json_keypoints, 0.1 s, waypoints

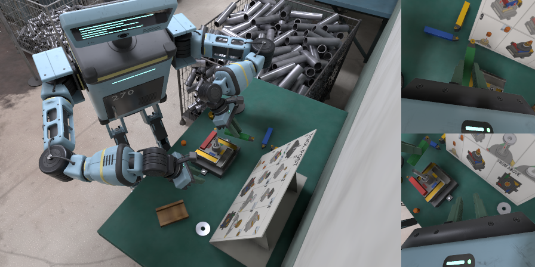R 576 40 150, 10 64 -76, 99 -15 0, 25. L 454 284 115, 45 36 -82, 62 -79 0, 20. Base. Camera 1042 -206 1003, -56 31 -76, 49 87 -1
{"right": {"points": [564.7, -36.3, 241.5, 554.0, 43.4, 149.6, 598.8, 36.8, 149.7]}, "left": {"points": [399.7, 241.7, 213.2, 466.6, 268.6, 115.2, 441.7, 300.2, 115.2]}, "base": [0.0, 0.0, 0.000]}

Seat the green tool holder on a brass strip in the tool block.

{"right": {"points": [564.6, -37.2, 241.2, 553.8, 42.6, 149.4, 598.6, 35.9, 149.6]}, "left": {"points": [397.0, 211.6, 207.6, 460.1, 241.8, 109.6, 448.9, 258.4, 109.6]}, "base": [-0.2, 0.0, 0.000]}
